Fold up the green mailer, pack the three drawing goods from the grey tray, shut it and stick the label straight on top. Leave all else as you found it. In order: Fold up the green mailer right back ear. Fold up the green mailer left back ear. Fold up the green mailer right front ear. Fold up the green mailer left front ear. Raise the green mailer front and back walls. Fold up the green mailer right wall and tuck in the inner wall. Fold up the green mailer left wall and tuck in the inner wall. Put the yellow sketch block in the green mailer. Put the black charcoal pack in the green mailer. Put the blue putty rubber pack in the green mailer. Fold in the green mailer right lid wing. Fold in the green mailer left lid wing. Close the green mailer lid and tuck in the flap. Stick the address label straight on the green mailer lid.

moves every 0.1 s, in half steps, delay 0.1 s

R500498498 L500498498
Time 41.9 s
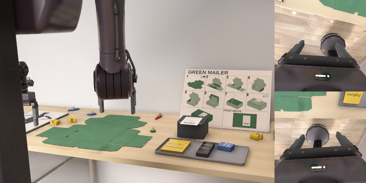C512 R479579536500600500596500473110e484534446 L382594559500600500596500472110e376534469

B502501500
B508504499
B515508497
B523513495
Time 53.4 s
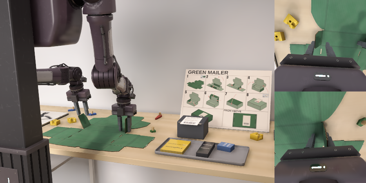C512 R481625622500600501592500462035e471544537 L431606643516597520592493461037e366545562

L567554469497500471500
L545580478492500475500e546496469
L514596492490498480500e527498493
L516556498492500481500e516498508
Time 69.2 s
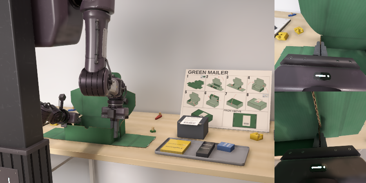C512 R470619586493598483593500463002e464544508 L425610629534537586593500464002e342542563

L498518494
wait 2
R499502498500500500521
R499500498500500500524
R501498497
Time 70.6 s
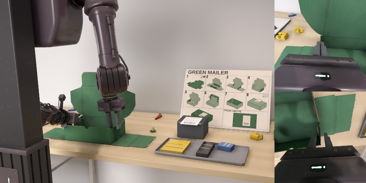C512 R472606586514599508591490459026e487539496 L425611629534537587593500464002e342542563

R543466495551488482500
R562484492557478486500
R574498492556472490500
R582508490540474497500
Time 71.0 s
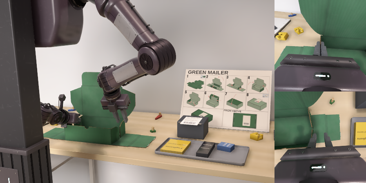C512 R484601585520585549595495469013e518519490 L425611629534537587593500464002e342542563

R589520490507486506500
R583530492479498513500e551444518
R566528493465506514500e532476532
R552522494460510514500e512508534
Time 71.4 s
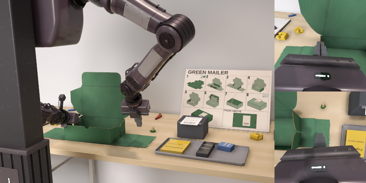C512 R502607583511590543596501473000e528507492 L425611629534537587593500464002e342542563

R545524493458510513500
R547528494456512514500
R545532495454512514500
R528542495464506512500
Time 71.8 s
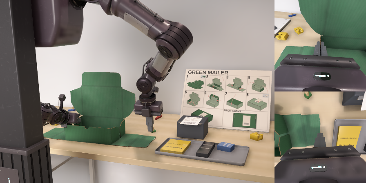C512 R513613581504599511593501464000e526517503 L425611629534537587593500464002e342542563

R510550498475502508500
R500546500486500503500
R496534501
R496524501
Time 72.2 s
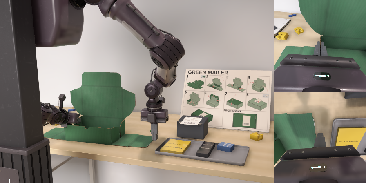C512 R514623580500600500593500464000e522523512 L425611629534537587593500464002e342542563

R496518501
R493508503
R485502506
R481502507
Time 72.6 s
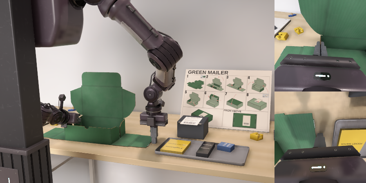C512 R513625581501600500593499464000e520525512 L425611629534537587593500464002e342542563

R478500509
R481500506
hold
hold
R489500505516500496500
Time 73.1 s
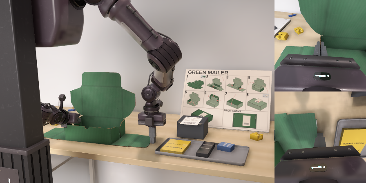C512 R512625581501600499593499463000e520525513 L425611629534537587593500464002e342542563

R491498504531500492500
R491496504537500489500
R490488502534498488500
R486466503521498494500
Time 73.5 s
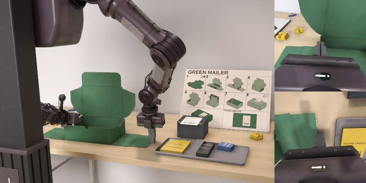C512 R512625581509597520593499463000e523518500 L425611629534537587593500464002e342542563

R480442508
R467436513498500505500
R455444518492500507500e502504516
R452458519488500507500
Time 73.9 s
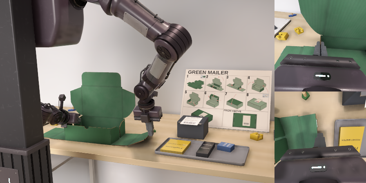C512 R508613582510597524593499463000e526515499 L425611629533537587593500464002e342542563

R464474517486500508500
R510498498484500509500
R556522479483500507500
R553548481484500509500
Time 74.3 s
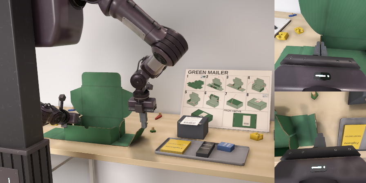C512 R507610583505599512593500463000e524519505 L425611629533537587593500464002e342542562

R526566490486500508500
R502558499491500504500
R489538504
R479504506
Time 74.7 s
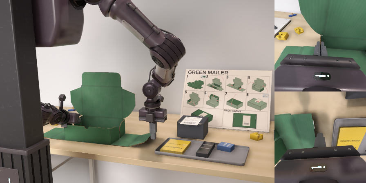C512 R512622581500600503593501463000e521524510 L425611629533537587593500464002e342542562

R469472508
R462448513
R453434517500500500540
R444428523500500500540
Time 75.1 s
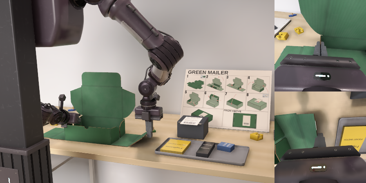C512 R506615583501600503593500463000e521524511 L425611629533537587593500464002e342542563

R437428525500500500540e502504536
R430440528500500500540e511496554
R422456531501500502540e510492567
R409472537502500506540e504494569
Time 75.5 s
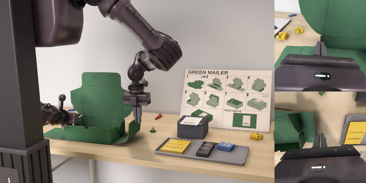C512 R493601589501600503593500464017e522524522 L425611629533537587593500464002e342542562

R407484537504500509540e498496565
R439492525503500507540e499496539
R480498508501500504532
hold
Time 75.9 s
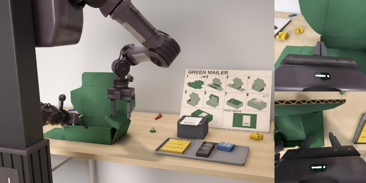C512 R478599595496600505593505464075e521523531 L425611629533537587593500464002e342542562

hold
hold
R494502500
R479514506504502511500e507496491
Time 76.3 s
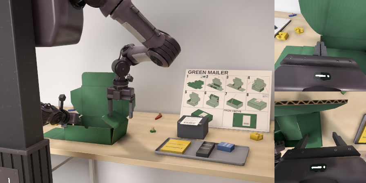C512 R478599595496600505593506464085e521523531 L425611629533537587593500464002e342542562

R466526512509500522495e513490480
R470536512513500521500e508496473
R477544507513502512477
R486546503509502505500
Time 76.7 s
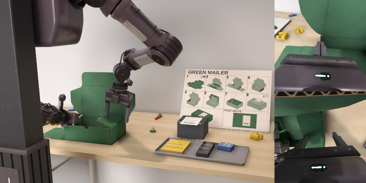C512 R472605597483598512591520464082e523523526 L425611629533537587593500464002e342542562

R492542501503500501472
R498538501497498493500
R501534497494500485487
R503534497488500481500
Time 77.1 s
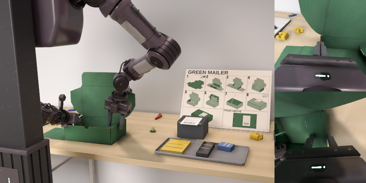C512 R471614598485598513592519464040e520526527 L425611629533537587593500464002e342542562

R503536497484498481500
R504534499484500483500
R502528499486500486476
R504516499
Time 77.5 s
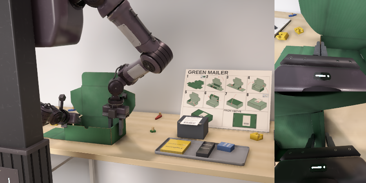C512 R472621597498600502593503463030e513530536 L425611629533537587593500464002e342542562

R504508499501500502490
R506508498502500504490
R506508498501500502490
R506508498500500500491
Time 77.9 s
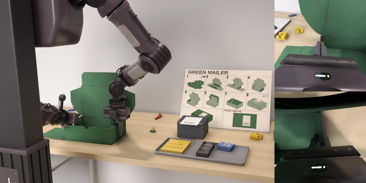C512 R473621597496600502593505464019e514529534 L425611629533537587593500464002e342542563

R506506498500502500490
R506506498500502500490
R506506498500500500491
R502506499499500498494
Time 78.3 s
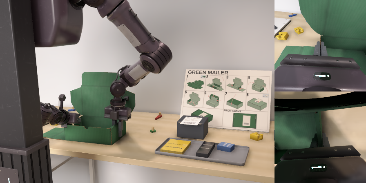C512 R474621596494600502593506464012e515529533 L425611629533537587593500464002e342542563

R500506500499500498494
R500506500500500500494
hold
hold
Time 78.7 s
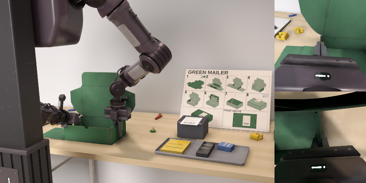C512 R474621596497600501593503464010e514529534 L425611629533537587593500464002e342542562

hold
R500506500500502500506
R502506499498502494500
R504508499496500491500
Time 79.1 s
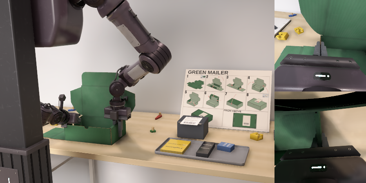C512 R474621596499600501593501464009e513529535 L425611629533537587593500464002e342542562

R504510499496500489500
R504516499496500489500
R504522499496500491500
R504526498496502491506
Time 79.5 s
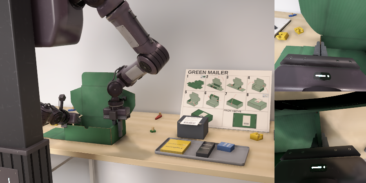C512 R474622596503600499593497464011e512530537 L425611629533537587593500464002e342542563

R505530496495502489506
R503526497494500491506
hold
R503516497495502493506
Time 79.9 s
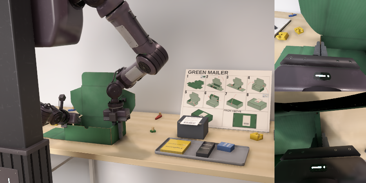C512 R474624596505600499593495464012e511530538 L425611629533537587593500464002e342542563

hold
R503514497497500493500 L498516494502500499521
L499508496
L499500498500500500524e500500506
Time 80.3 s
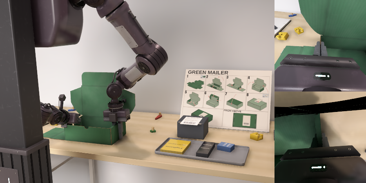C512 R474624596505600498593495464012e511530538 L425611629533537587593500464002e342542562

L499498498
hold
hold
L499498498499500498500
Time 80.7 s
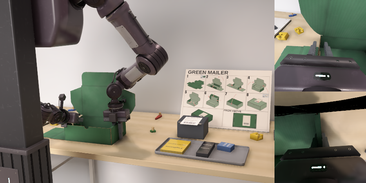C512 R474624596505600498593495464012e511530537 L425610629533537587593500464026e342542563

L499492498486502493500
L497482497471504488500
L497476497458504482500
L497470497451506479500
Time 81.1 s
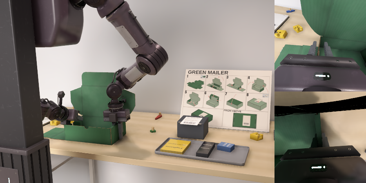C512 R474624596505600498593495464012e511530537 L425608628538548580592488464026e332538566

L496466495448506478500
L491468495446508479474
L470474499445512481500
L441482502447514487500
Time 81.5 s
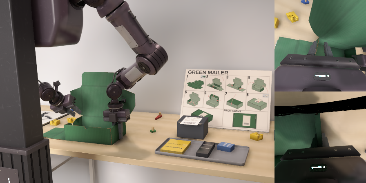C512 R475624596505600498593495464012e511530537 L423600627551567554586459470026e315525575

L413498505454516497500e433408559
L397512507463518509500e453416556
L399524511472516526500e480446547
L408534513479516543500
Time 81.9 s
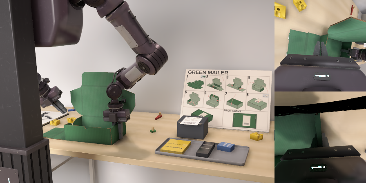C512 R475624596505600498593494464012e511530537 L403601628553581524584453474000e304508586

L422538514484516552500
L431540515488514556500
L439542514489514554500
L448544510489512548500
